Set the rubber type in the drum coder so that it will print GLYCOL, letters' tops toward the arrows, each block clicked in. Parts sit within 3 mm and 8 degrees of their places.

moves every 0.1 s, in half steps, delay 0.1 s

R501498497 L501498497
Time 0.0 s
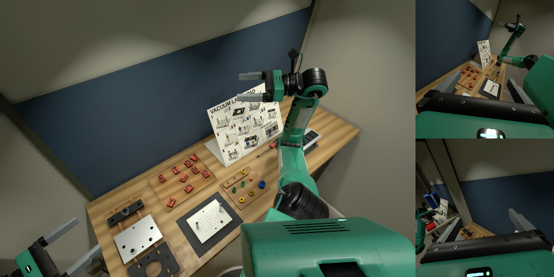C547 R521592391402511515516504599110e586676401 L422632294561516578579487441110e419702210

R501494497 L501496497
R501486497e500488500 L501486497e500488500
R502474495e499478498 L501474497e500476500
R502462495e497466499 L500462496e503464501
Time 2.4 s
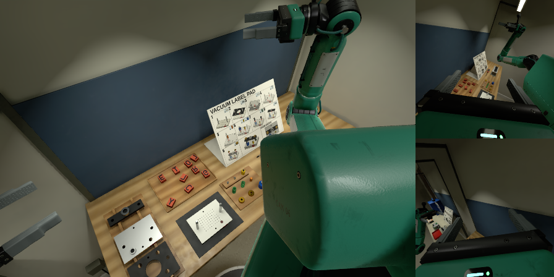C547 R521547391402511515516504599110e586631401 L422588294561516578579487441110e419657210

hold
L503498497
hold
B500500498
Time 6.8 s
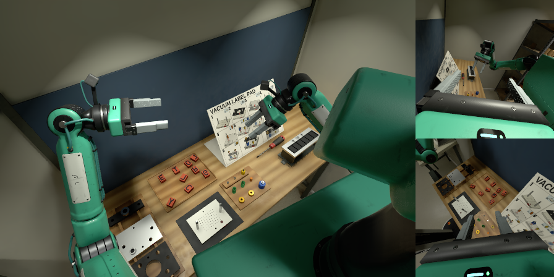C547 R530634382438578492488501599050e633653362 L468588355594516530532487406110e419657287

R416586503508472474500e409506531
R416588503509472476500e410504524
R417592501511470475500e410504519
R419594502512472477500e410504515
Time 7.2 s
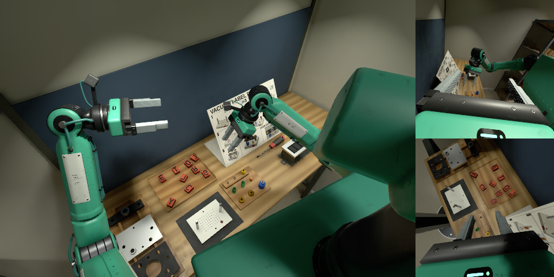C547 R512653382456588484467501594050e614655368 L468587355594516530532487406110e419657287

R422596503512474479500
R429596504511478482500
R440598503509482487500 L501498497
R453594504509488491500
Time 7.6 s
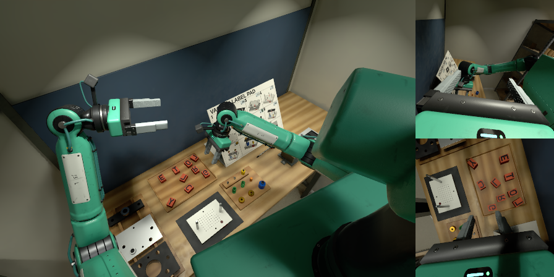C547 R496674383473595483450501586050e597656370 L468588355594516530532487406110e419657287

R472578502506494495500
R490556502e487518486
R499532503
R501514502
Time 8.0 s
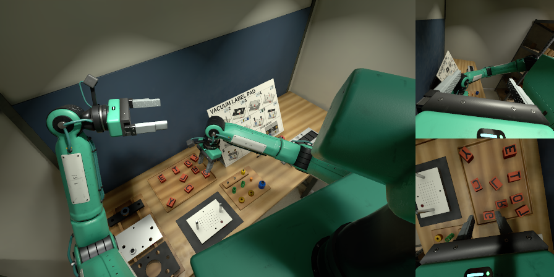C547 R490689383478596485446500584050e591659368 L468588355594516530532487406110e419657287

hold
R502500499
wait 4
R504496498
R505496498
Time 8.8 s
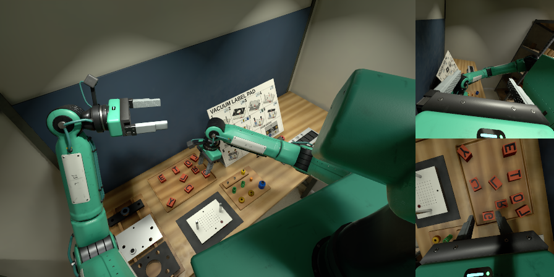C547 R490690383477596485446500584050e591660367 L468588355594516530532487406110e419657287

hold
hold
hold
R502514504
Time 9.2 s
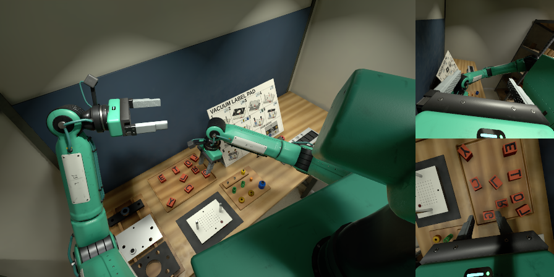C547 R491690383477596485446500584050e591660367 L468588355594516530532487406110e419657287

R504530509502500499500
R506544513501500497500
R505548511
R504544505
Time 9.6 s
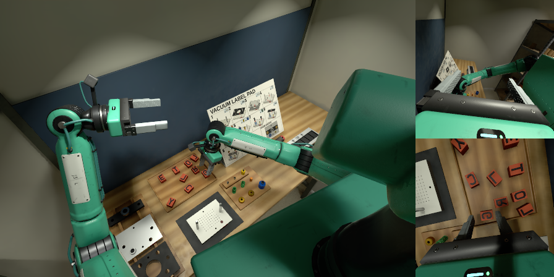C547 R491697385478597486446500584050e592661367 L468588355594516530532487406110e419657287

R503536501
R502526499
R501516497
hold
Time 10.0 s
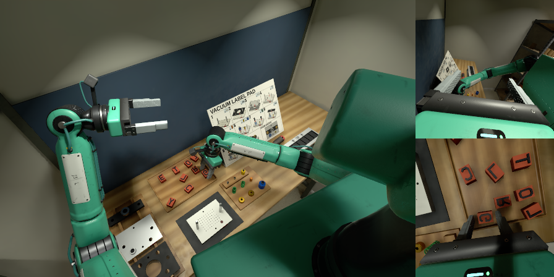C547 R491705386478597486446500584050e592663365 L468588355594516530532487406110e419657287

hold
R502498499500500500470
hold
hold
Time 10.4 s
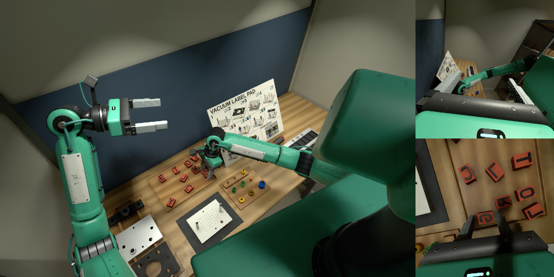C547 R491705386478597486446500584038e592663365 L468588355594516530532487406110e419657287

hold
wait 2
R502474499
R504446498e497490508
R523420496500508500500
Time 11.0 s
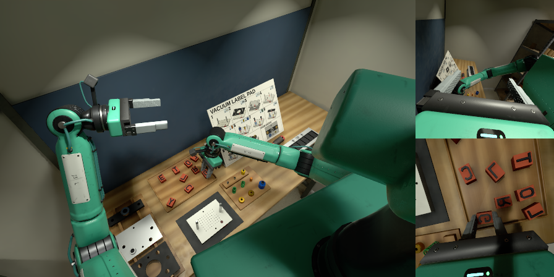C547 R491704386478597486446500584035e592662365 L468588355594516530532487406110e419657287

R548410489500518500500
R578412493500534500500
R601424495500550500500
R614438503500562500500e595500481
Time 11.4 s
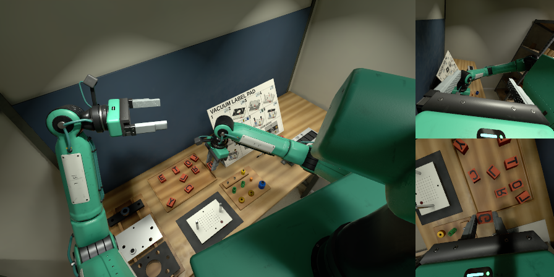C547 R500686385476597490458499591036e601659367 L468588355594516530532487406110e419657287

R614448509500568500500e594500475
R616460517499572498500e593496473
R616466524499574498500e592490471
R617472530499576498500e589486468
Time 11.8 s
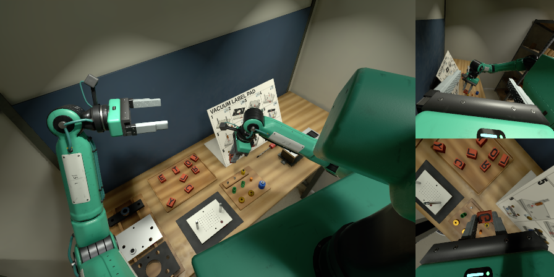C547 R524675387473596503505499600035e622659362 L468588355594516530532487406110e419657287

R619476534500578500500e585484465
R619480538500580500500
R617482543499580498500e586456476
R615486549501580497500e579448479
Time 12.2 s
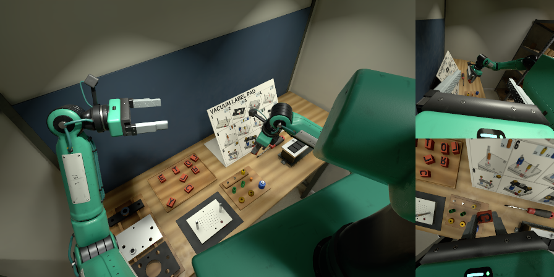C547 R549670394478596516558499581035e641656355 L468588355594516530532487406110e419657287

R613488550502578499500
R614492551502580499500
R615494555501582497500
R614498556499582498500e535472484
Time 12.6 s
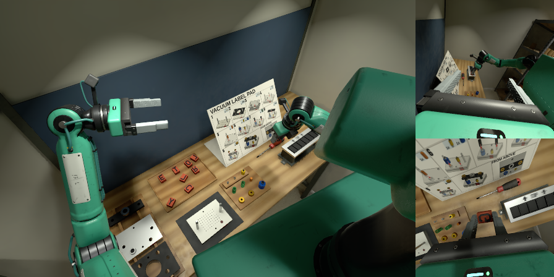C547 R573667405491596526594499535035e656646349 L468588355594516530532487406110e419657287

R610500557502578499500e537460490
R610504557502576499500e528466494
R610506557502578499500
R609510556501576497500
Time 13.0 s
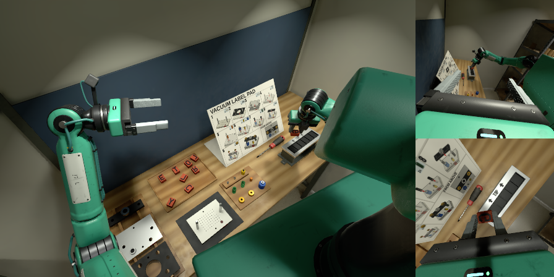C547 R597668418507596527597500478035e664639346 L468588355594516530532487406110e419657287

R606516553501572497500e507480506
R601526548502566499500e507480506
R592532542502558499500
R564538525500536500500
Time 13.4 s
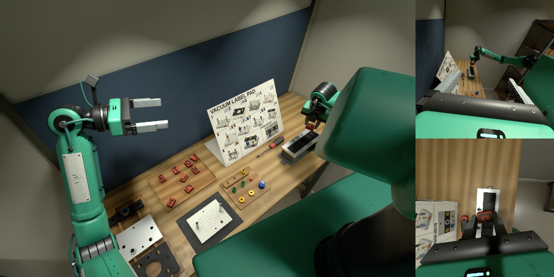C547 R620671429520596520572500431035e667635346 L468588355594516530532487406110e419657287

R534538513500516500500
R512528503
R501514497
hold
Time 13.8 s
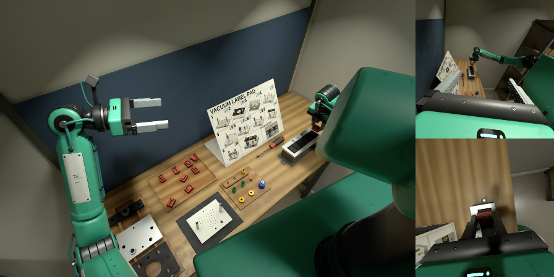C547 R630679434523596516559500419035e666637345 L468588355594516530532487406110e419657287

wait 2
R499498498
R499500498
R499506498
R500514500500502500500
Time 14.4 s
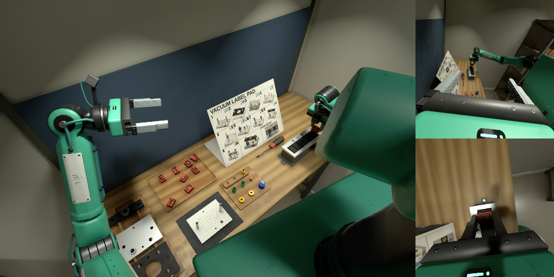C547 R629680434523596516559500420035e666637345 L468588355594516530532487406110e419657287

R500522500
R499524498
R498520496
R498512496
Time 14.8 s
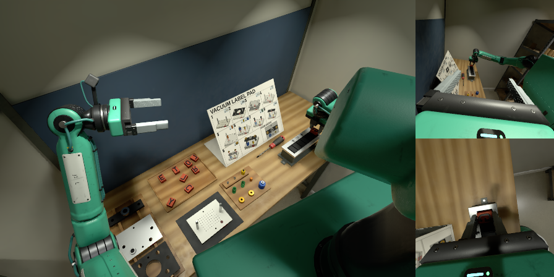C547 R630685434523596516559500419035e665639345 L468588355594516530532487406110e419657287

R496510495
R496514495
R498518496
R499522498
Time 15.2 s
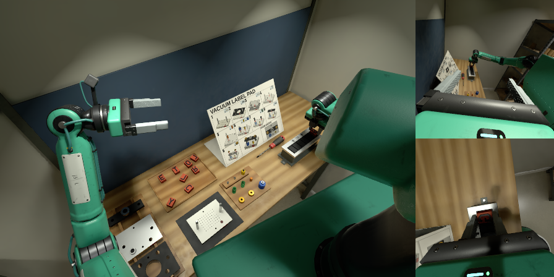C547 R629687434523596517558500419035e665640344 L468587355594516530532487406110e419657287

hold
hold
R502518499498500501500
hold
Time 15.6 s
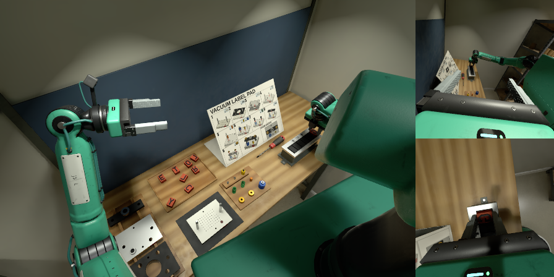C547 R629687434524596517558500419035e664640345 L468588355594516530532487406110e419657287

R502516499
R502502499
R504488500498498501500
R504484500
hold
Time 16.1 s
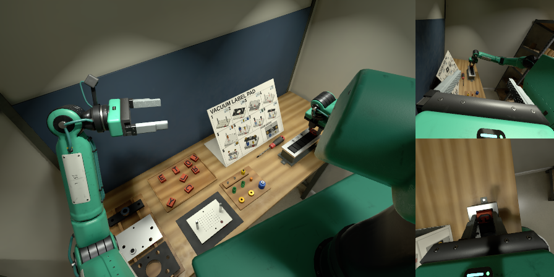C547 R629687434524596516559499419035e665640345 L468588355594516530532487406110e419657287

R498496495
R498504495
R497510497
R497510497
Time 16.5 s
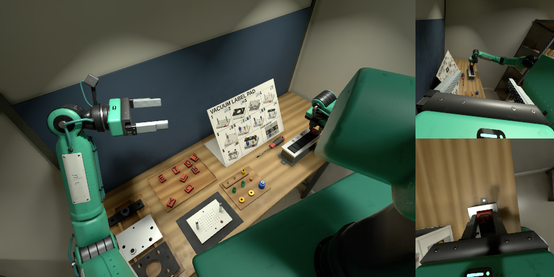C547 R629686434523596516559499419035e665639345 L468587355594516530532487406110e419657287

R498510496
R499516498
hold
R499516498
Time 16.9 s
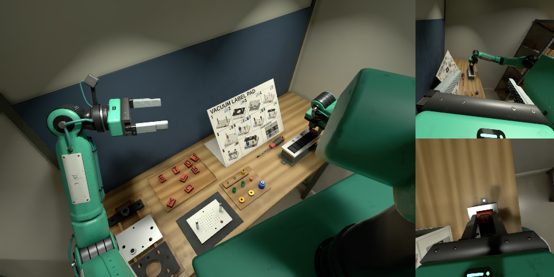C547 R629687434524596517559500419035e665640345 L468587355594516530532487406110e419657287

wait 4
R499512498
R499510498
R500508500
R502506499
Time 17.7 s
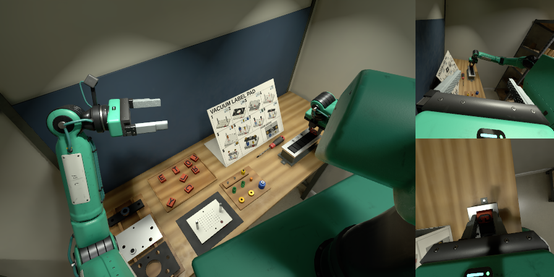C547 R629687434524596517559500419035e665640345 L468588355594516530532487406110e419657287

R501506497
R500506496
R500504496
R498504496
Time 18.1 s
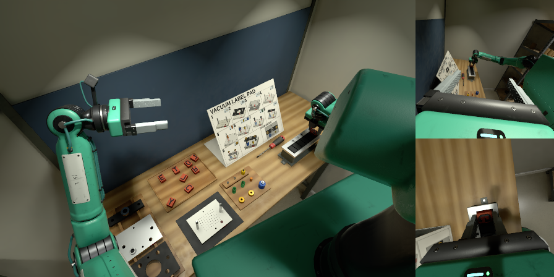C547 R629687434524596517559500419035e665640345 L468588355594516530532487406110e419657287

hold
R496506495
R497504497
R497506499
R496506500
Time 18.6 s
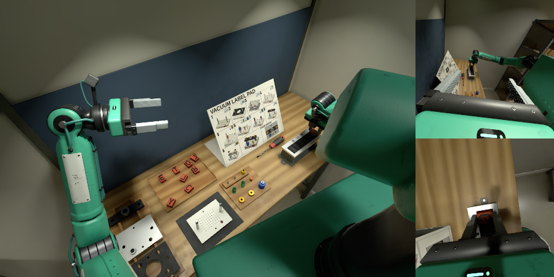C547 R629687434524596517559500419035e665640345 L468587355594516530532487406110e419657287

R498504501
hold
R501506502
hold
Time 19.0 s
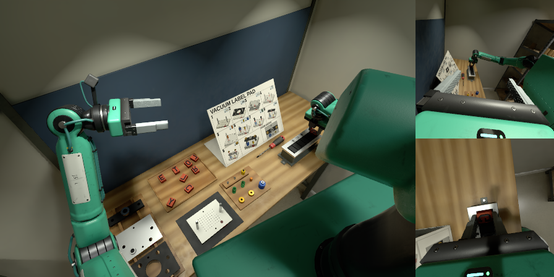C547 R629687434524596516559499419035e664640345 L468587355594516530532487406110e419657287

R503504501
hold
R504504500
R506506499
R505504498
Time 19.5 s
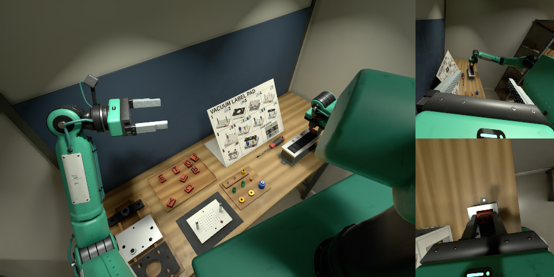C547 R629687434523596516559499419035e665640345 L468588355594516530532487406110e419657287

R505504496
hold
R504506494
R503506492
